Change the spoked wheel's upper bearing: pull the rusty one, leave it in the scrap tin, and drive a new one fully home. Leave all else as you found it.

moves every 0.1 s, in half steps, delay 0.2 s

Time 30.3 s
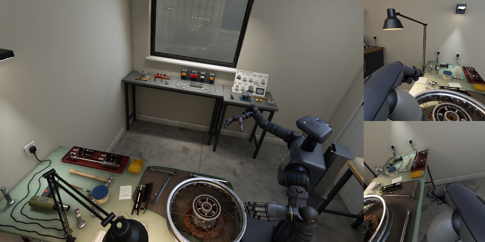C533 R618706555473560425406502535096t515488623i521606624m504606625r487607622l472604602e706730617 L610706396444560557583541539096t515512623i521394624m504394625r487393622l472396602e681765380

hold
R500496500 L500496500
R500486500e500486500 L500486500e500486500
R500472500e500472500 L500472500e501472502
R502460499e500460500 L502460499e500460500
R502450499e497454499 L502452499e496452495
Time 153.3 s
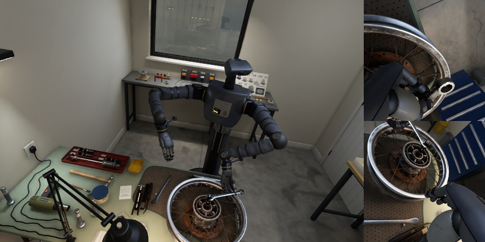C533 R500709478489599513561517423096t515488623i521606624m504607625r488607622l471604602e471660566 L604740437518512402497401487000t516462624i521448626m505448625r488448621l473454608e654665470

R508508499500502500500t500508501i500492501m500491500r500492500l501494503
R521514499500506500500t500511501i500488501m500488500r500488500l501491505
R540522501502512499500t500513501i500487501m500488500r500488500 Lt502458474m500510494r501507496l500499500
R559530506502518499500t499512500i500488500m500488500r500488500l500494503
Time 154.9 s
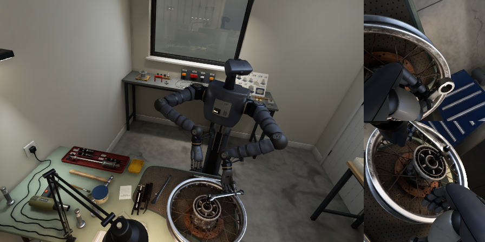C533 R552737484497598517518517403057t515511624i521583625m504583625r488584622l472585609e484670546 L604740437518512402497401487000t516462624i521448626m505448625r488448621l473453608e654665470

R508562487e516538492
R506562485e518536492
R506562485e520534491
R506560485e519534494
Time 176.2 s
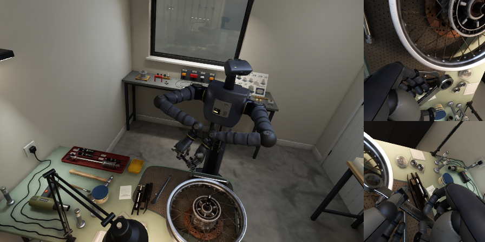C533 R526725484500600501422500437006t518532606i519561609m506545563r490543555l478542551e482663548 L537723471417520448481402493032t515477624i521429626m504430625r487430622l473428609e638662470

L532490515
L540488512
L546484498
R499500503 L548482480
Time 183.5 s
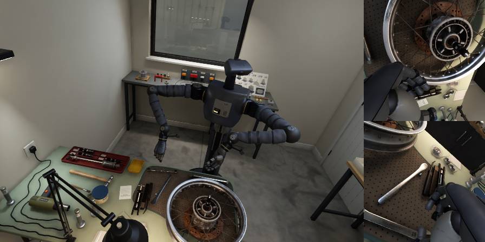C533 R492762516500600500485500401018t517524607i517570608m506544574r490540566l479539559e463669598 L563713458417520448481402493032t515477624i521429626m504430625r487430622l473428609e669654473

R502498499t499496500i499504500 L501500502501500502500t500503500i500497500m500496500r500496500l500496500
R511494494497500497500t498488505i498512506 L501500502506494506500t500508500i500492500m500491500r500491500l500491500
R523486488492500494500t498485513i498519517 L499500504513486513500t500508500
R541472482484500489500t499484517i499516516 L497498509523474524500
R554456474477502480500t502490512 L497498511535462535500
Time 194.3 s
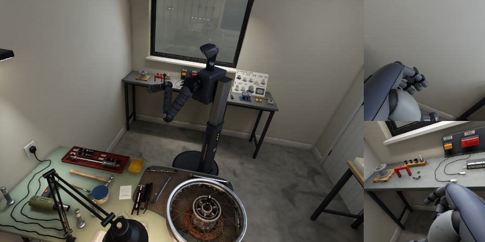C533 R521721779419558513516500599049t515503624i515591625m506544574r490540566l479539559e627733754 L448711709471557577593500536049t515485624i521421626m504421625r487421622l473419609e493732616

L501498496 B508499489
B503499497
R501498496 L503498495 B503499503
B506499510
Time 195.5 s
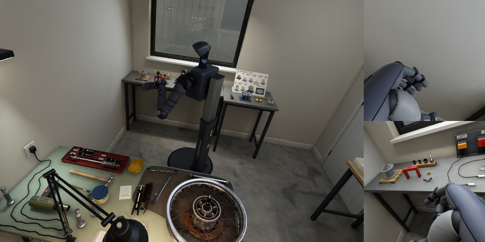C533 R502721787419557509511500599049t515503624i515591625m506544574r490540566l479539559e605733769 L433711713467557575592500540049t515485624i521421626m504421625r487421622l473419609e481732623

R497500497 B540503573
B543504578
L499500498 B545504581
B547505581
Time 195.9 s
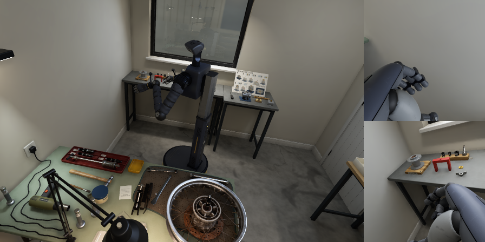C533 R466721781419558493491500600049t515503624i515591625m506544574r490540566l479539559e573733783 L413711694453557567582500557049t515485624i521421626m504421625r487421622l473419609e479732616

B549505583
B550505584
B551506584
B552506585
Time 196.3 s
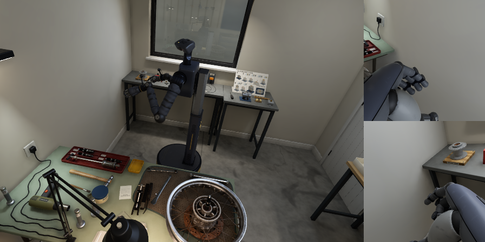C533 R426721763423558474468500595049t515503624i515591625m506544574r490540566l479539559e530733791 L395711667438557554566500575049t515485624i521421626m504421625r487421622l473419609e478732606

B552506582
B552506580
B551505579
B550505577
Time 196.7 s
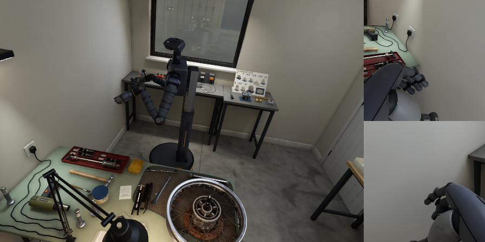C533 R392721738431558456447500585049t515503624i515591625m506544574r490540566l479539559e481733788 L384711637427557538547500588049t515485624i521421626m504421625r487421622l473419609e479732596

R502498499 B549505576
B548505574
B546505570
B543504566
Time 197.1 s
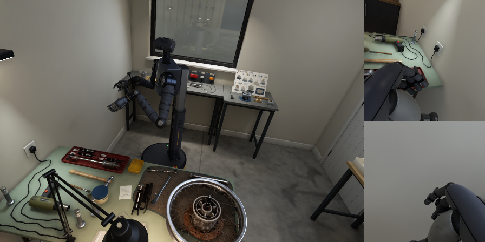C533 R362721702444558440427500568049t515503624i515591625m506544574r490540566l479539559e436733773 L380711603420557519523500597049t515485624i521421626m504421625r487421622l473419609e482732587

B541504562
B538504558
B535503553
B532503546
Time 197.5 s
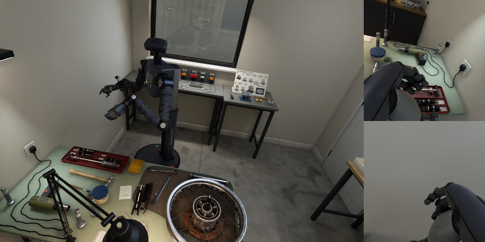C533 R342721660461558428412500548049t515503624i515591625m506544574r490540566l479539559e400733751 L384711568418557498498500600049t515485624i521421626m504421625r487421622l473419609e487732580

L501498502 B529503541
R501500504 B526502534
L501500502 B522502526
B517501521
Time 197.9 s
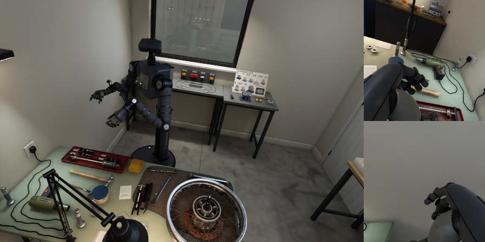C533 R336721630474558423405500532049t515503624i515591625m506544574r490540566l479539559e377733729 L393711546419557484481500598049t515485624i521421626m504421625r487421622l473419609e492732575

B513501516
R501498504 L499498504 B509501512
B505501508
hold
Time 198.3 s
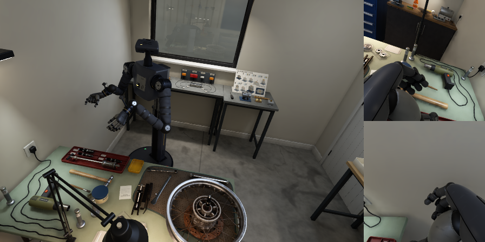C533 R333721614480558421403500524049t515503624i515591625m506544574r490540566l479539559e367733717 L397711536421557478473500596049t515485624i521421626m504421625r487421622l473419609e493732573

hold
L503498501
hold
hold
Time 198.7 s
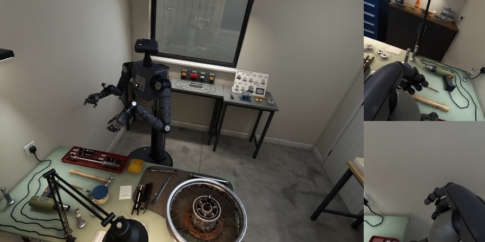C533 R333721612481558421403500524049t515503624i515591625m506544574r490540566l479539559e365733715 L397711535421557477472500596049t515485624i521421626m504421625r487421622l473419609e493732572

hold
hold
hold
L498512494500502494500 B500500500
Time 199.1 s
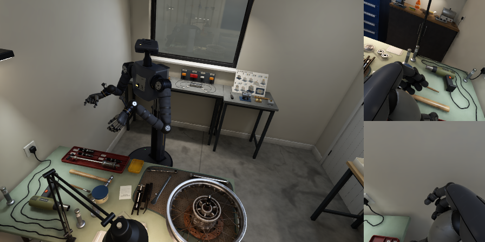C533 R333721612481558420403500523049t515503624i515591625m506544574r490540566l479539559e365733715 L398711534421557477471500596049t515485624i521421626m504421625r487421622l473419609e493732572

L496530487501506485500
L491552478503512472500
L486574469503518459500
L480596460503522446500e490472457
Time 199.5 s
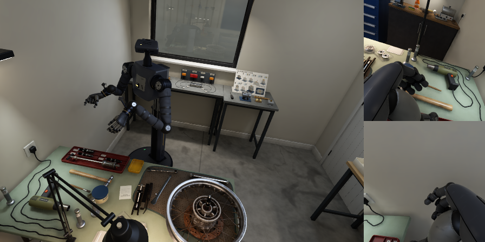C533 R333721612481558420403500523049t515503624i515591625m506544574r490540566l479539559e365733715 L398714533424561478473501596049t515485624i521421626m504421625r487421622l473419609e494732571

L477610455505526439500e474470454
L476616453505526437500e459476459
L477614455505526437500
L479602461505524444500
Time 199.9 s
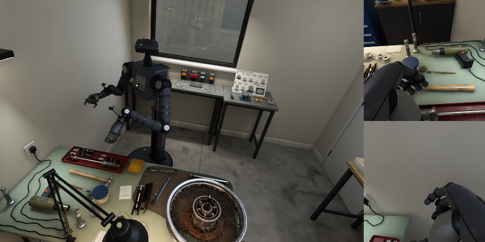C533 R333721612481558420403500523049t515503624i515591625m506544574r490540566l479539559e365733715 L394736525451587491491505599049t515485624i521421626m504421625r487421622l473419609e491726563

L480586466502520455500
L486562477502514468500
L494538487501508478500
L496518495499504490500
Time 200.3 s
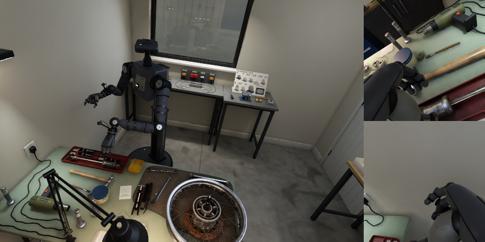C533 R333721612481558421403500523049t515503624i515591625m506544574r490540566l479539559e365733715 L391760516490600500511502599049t515485624i521421626m504421625r487421622l473419609e478723558

hold
hold
L504506501t500499500i500501500m500501500l500501500
L508516499
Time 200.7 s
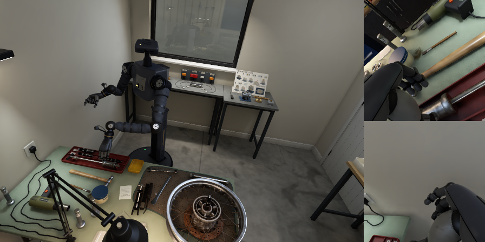C533 R333721612481558420403500523049t515503624i515591625m506544574r490540566l479539559e365733715 L391765515500600500515500599049t515485624i521421626m504421625r487421622l473419609e473722557

L513528500
L515536499
L515544499501500502500
L515546499e515504506
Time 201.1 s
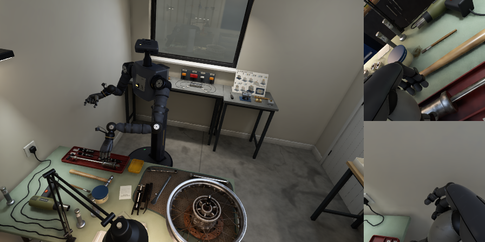C533 R333721612481558420403500523049t515503624i515591625m506544574r490540566l479539559e365733715 L392768515500600500515500599047t515484624i521422626m504422625r487421622l473420609e475723558

L510540499
L504536501
L499532503
L498530501
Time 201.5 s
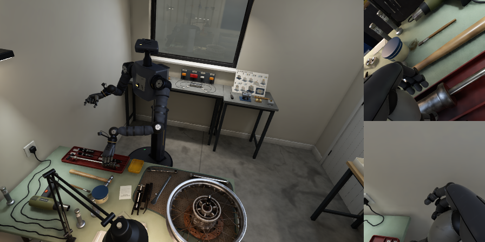C533 R333721612481558420403500523049t515503624i515591625m506544574r490540566l479539559e365733715 L395778514499600500515500599047t515484624i521422626m504422625r487421622l473420609e478724560

L500526500
L500522500
L503516501
L503516501i500498500
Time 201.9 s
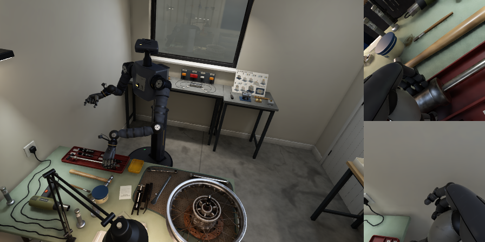C533 R333721612481558420403500523049t515503624i515591625m506544574r490540566l479539559e365733715 L395784514499600500515500599046t515484624i521423626m504423625r487421622l473420609e477726562

Lm499496501
Lm499495502
Lt500501500m499494502
Li500498499m500493502
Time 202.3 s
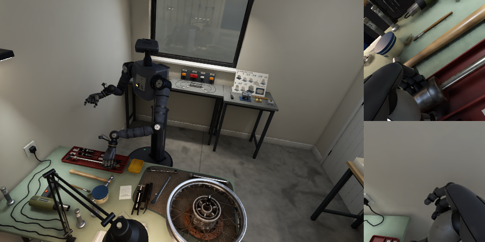C533 R333721612481557420403500523049t515503624i515591625m506544574r490540566l479539559e365733715 L395785515499600499515501599044t515484624i521423626m504426624r487422621l473420609e476726562

Lt500496500i500504500m500500502r500504500l500504500
L503512497t500495500i500505500m500503501r500505500
Li500504500l500505500
Lt500495500i500505500m500503501r500505500l500505500
Lt500496500i500505500m500498501r500505500l500505500
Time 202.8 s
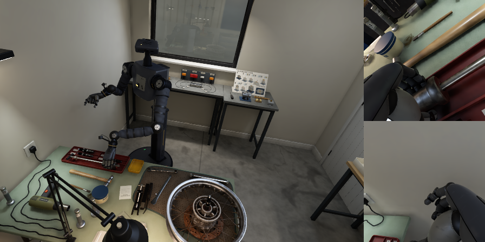C533 R333721612481557420403500523049t515503624i515591625m506544574r490540566l479539559e365733715 L395786515499600499515501599037t515480624i521427625m504430624r487425622l473423609e476726562

Lt500499500r500505500l500499500
Lt500501500i500505500r500505500l500499500
Li500505500r501500500
Lt501489498i500505499m500501500r500501500
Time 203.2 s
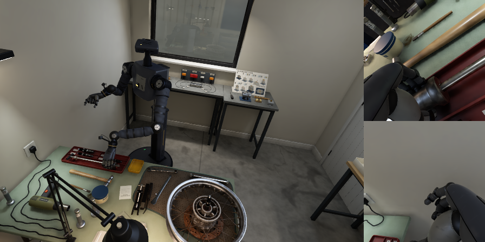C533 R333721612481557420403500523049t515503624i515591625m506544574r490540566l479539559e365733715 L395786514499600499515501599032t515479625i521431625m504432624r487430622l473425609e476726562

Lt503470491i500514496m500506499r501504499l500501500
Lt505455480i499523491m500510497r500507498l500502500
Lt506452476i499526489m500512496r501508498l500503500
Lt506452476i499527488m501514495
Lt506453476m501514495
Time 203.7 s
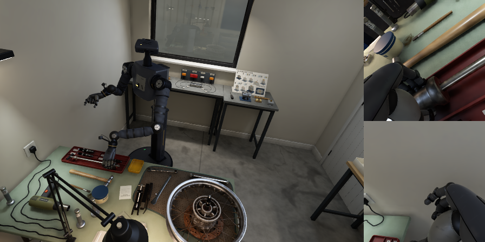C533 R333721612481557420403500523049t515503624i515591625m506544574r490540566l479539559e365733715 L395786514499600499515501599028t515475624i521434626m504432624r488431622l473424609e476726562

Li499528488l500503500
hold
hold
hold
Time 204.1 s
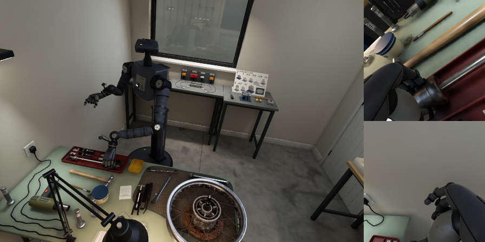C533 R333721612481557420403500523049t515503624i515591625m506544574r490540566l479539559e365733715 L395786514499600498515502599026t516475624i523434625m504433624r488432622l473425609e476726562

hold
L501500504m500513496r500507498l500503500
L499496503
L494488502
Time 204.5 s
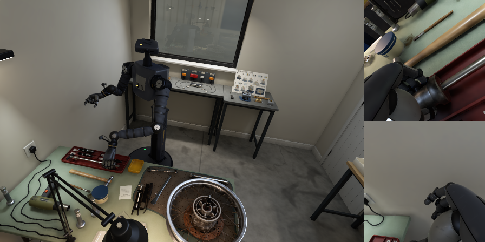C533 R333721612481558420403500523049t515503624i515591625m506544574r490540566l479539559e365733715 L395786514500600498515502599026t518475624i529435625m505433624r488432622l473425609e476726562

L485482505i491527488l501503500
L468482504504502505500
L451482506502502506500
L437486506500500506500
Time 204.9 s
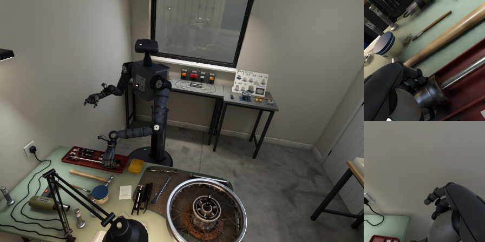C533 R333721612481558421403500523049t515503624i515591625m506544574r490540566l479539559e365733715 L393786515500600500515500599026t516475624i524434625m505433625r488432622l473425609e475726562

L427490509501498508500
L425486510501498508500
L427478509501498508500
L434466509500498513500e452484501
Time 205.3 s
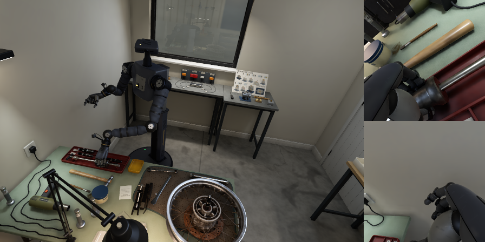C533 R333721612481558421403500523049t515503624i515591625m506544574r490540566l479539559e365733715 L379785517495600502515499599026t513474624i520434625m504433625r488432622l475427609e464726564

L442446509501500516500t509453476i500528488m500514494r501508498l498501500e471486495
L454430509503500522500e492492494
L465424508503498528500i499529487l496502500e508498493
L480422504502498531500i492529486m501511495e526504489
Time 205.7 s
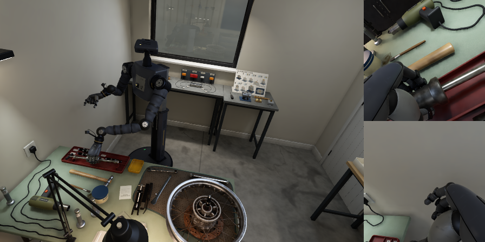C533 R333721612481558421403500523049t515503624i515591625m506544574r490540566l479539559e365733715 L364779518486599503516499599025t515474624i525433626m504434624r488434621l476426609e454723565

L494418502504500532500e536506488
L501414502505500534500t508455477i500530488l500504500e543506490
L509412501505500534500t505457477i496533486l501504500e546506491
L519416500505500534500e552508491
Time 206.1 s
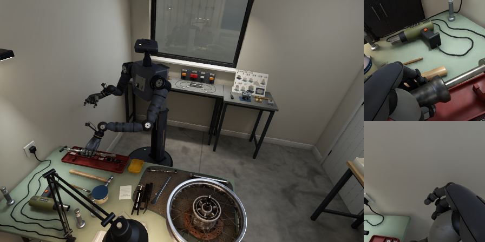C533 R333721612481558421403500523049t515503624i515591625m506544574r490540566l479539559e365733715 L359765519467594505515500599023t517472624i523431626m504436624r488438620l472428609e458724563

L523416501505500534500t506456477i493532485l500505500e554506491
L532420500504500532500e557506494
L537422498502502533500e560504497
L543426496504502532500i501531487m500511495r500502500l502504500e565502498
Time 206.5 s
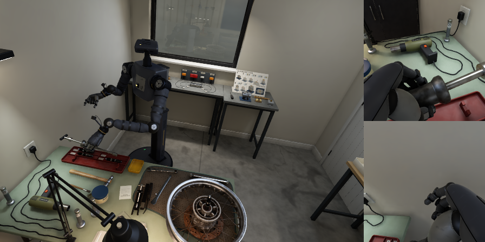C533 R333721612481558421403500523049t515503624i515591625m506544574r490540566l479539559e365733715 L362746519442581509514499599022t516471623i521432626m504436624r488438620l472428609e469725562

L547428497504500532500t505461479r500503500e565500499
L550430498504500532500t505468483i502525491m500507498r500503500l500503500e566500501
L551436496504500530500r500505499e565498506
L555440494502500531500e568494507
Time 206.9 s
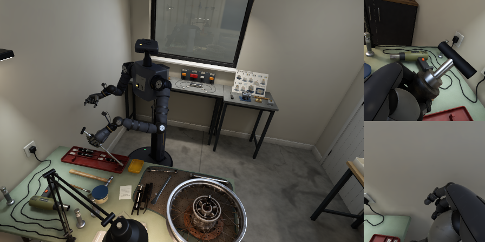C533 R333721612481558421403500523049t515503624i515591625m506544574r490540566l479539559e365733715 L371731517424564512515499599002t516459620i517440622m504444621r488440620l473431609e483726562

L559442495502502531500t504469483i498526489m500503499r500505498l500503499e572492508
L564448496503502528500e573488510
L565446493503500528500e569484511
L563446494502500527500e566480510
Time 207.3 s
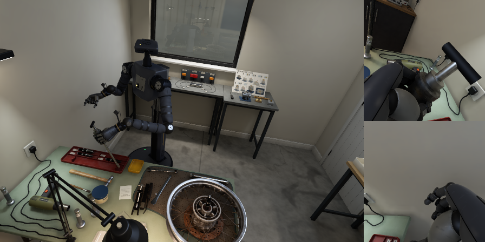C533 R333721612481558421403500523049t515503624i515591625m506544574r490540566l479539559e365733715 L383719516411543514515499599002t515460620i522441623m504446621r488441621l473429609e498726564

L559444495502500525500e563474506
L558442496503500522500
L559442493502500520500
L559442493502500520500
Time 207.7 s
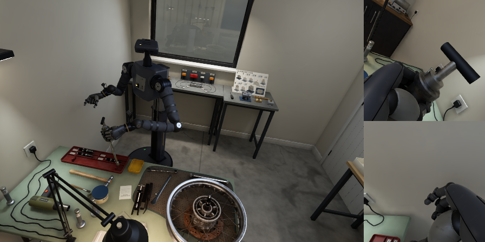C533 R333721612481558421403500523049t515503624i515591625m506544574r490540566l479539559e365733715 L396708514404523514515500599002t514460620i521441623m504446621r488441620l473429609e513722567

L555442494502500518500t506470484i499524489m501502499r500506498l500504500
L549446496501500516500
L541454497501500515500
L529466499499500511500t506472486i501520492m500503499r501505498l501504500
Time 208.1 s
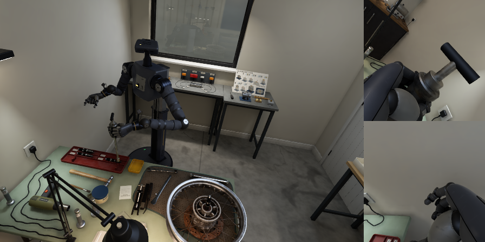C533 R333721612481558421403500523049t515503624i515591625m506544574r490540566l479539559e365733715 L408697512401507515515499599001t514460620i520441623m505446621r488442620l472430609e525715568

L519474500i501515494
L509484501498500501500
Lt507471485i501517493m500503499l500505499
L499494504
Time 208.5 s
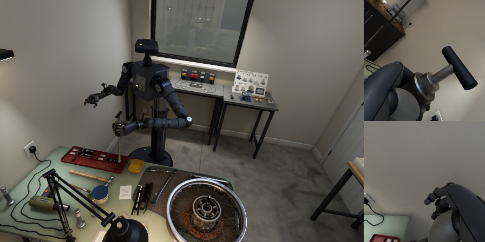C533 R333721612481558421403500523049t515503624i515591625m506544574r490540566l479539559e365733715 L414691511401499515515499599000t515457619i519447622m505448620r488447618l473431609e531710569

hold
hold
L501492504498500494500
R501494504 L501488504
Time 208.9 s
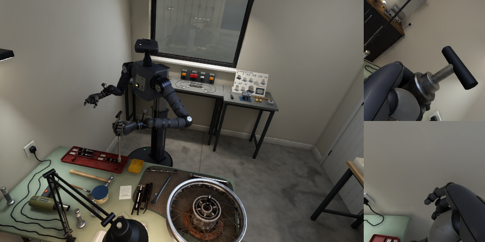C533 R333721612481558421403500523049t515503624i515591625m506544574r490540566l479539559e365733715 L414691511401498515515499599000t515457620i519447622m505449620r489447618l473432608e531710569

R501480504e500482500 L501474504t506472485i501518492r500502499e503476495
R499464504e501464502 L501458504e503458495
R499456504e500456500 L501448504e503450495
R501456504e499458498 L500450506e501454497
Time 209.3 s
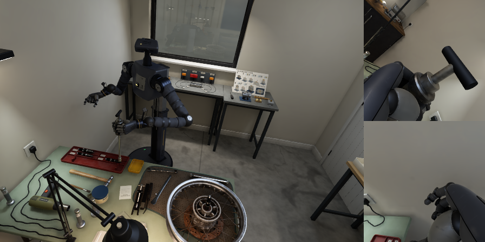C533 R333718611481558421403500523049t515503624i515591625m506544574r490540566l479539559e365732715 L414688511401499515515499599000t515457620i519447622m505449620r489448618l473432608e532708569

R501462504e501458502 L499458504e501456497
R501478504e501472504 L501472502e502470499
Re501492502
L501494504t505472486l498504500
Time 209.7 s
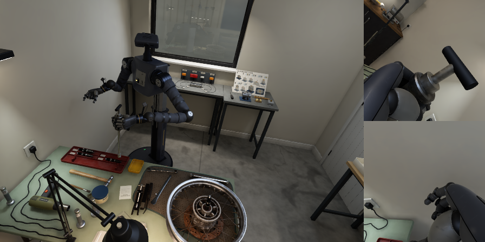C533 R333709612481558421403500523049t515503624i515591625m506544574r490540566l479539559e365722715 L414679511401499515515500599000t515457620i519447622m505449620r488448618l473432608e532698569

hold
hold
hold
L501482504
L501470504i501517493r500502499l498505500
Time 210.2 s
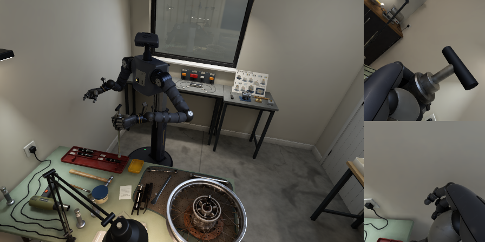C533 R333709612481558421403500523049t515503624i515591625m506544574r490540566l479539559e365721715 L414679511401499515515499599000t515458620i519447622m505449620r488448618l473432608e532697569

L499452504
L498440507499498496500
R499498504 L492434509497492497500l500505499
L486438509499486496500
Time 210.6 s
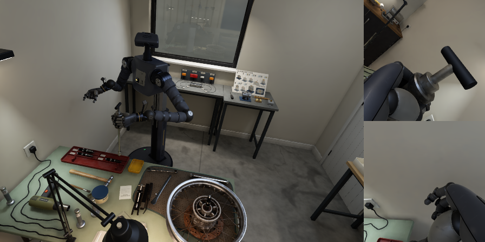C533 R333709612481558421403500523049t515503624i515591625m506544574r490540566l479539559e365721715 L414676511401499515515499599000t514458620i517447622m505449620r488448617l472433609e531697568

L478448509499478496500
L472458509499470496500
L465468509501466496500
L464468512499464498500
